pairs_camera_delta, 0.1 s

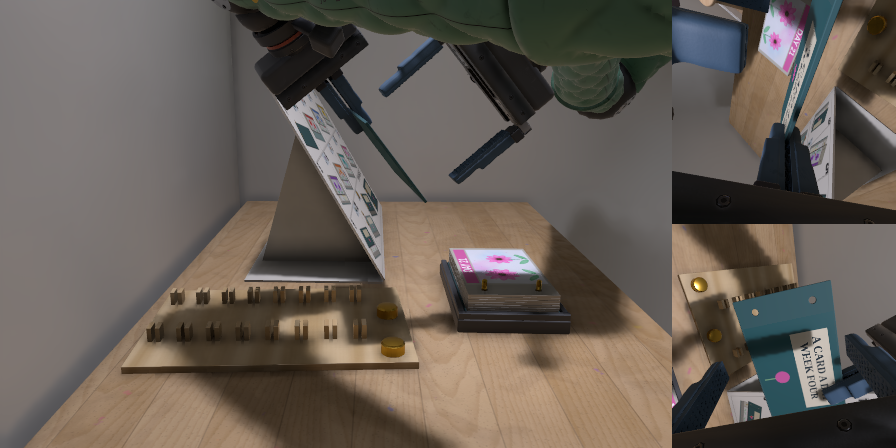R 96 -98 628, -75 65 12, -65 -71 -26, 110. L 25 -122 696, 54 60 58, -79 61 10, 2. Base. Camera 1092, -1 -96 -26

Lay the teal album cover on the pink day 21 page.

R: position x=-10 y=+6 z=+1 rotation rx=+0.0 ry=+0.0 rz=+0.5 | L: position x=+7 y=-1 z=+1 rotation rx=+0.2 ry=+0.2 rz=-2.3 grip=-2 | base forward=+0 left=+0 turn_left=+0.0
